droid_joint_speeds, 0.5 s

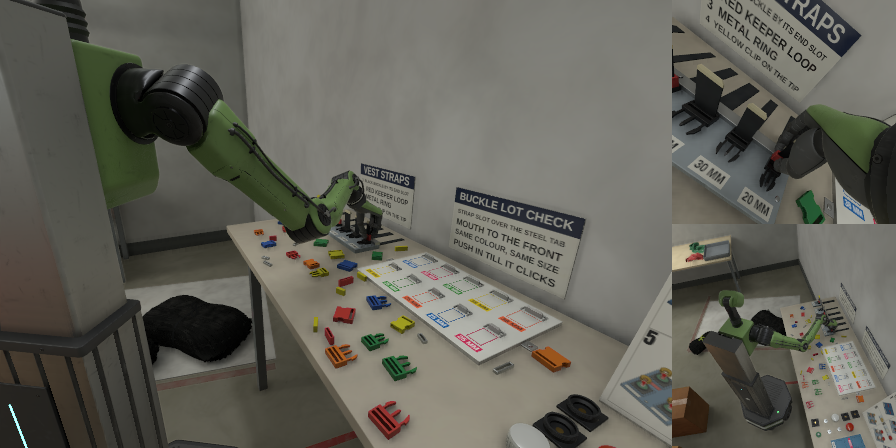R joints 30 29 70 -72 42, 604 -472 46, 3 -3 -100, 64 -77 4, 7, tips 15 35 125, 24 58 125, 6 57 126, -10 43 56. Torso joints 705. Base. Camera -466 -478 439, 94 10 -32, 11 -99 1

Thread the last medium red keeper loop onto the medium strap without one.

[0.05, 0.05, 0.25, -0.29, -0.04, 0.80, 0.000, -0.010, 0.000, 0.000, 0.010, 0.000, 0.000, 0.013, 0.000, 0.000, -0.007, 0.014, 0.000, 0.000, 0.000, 0.000]
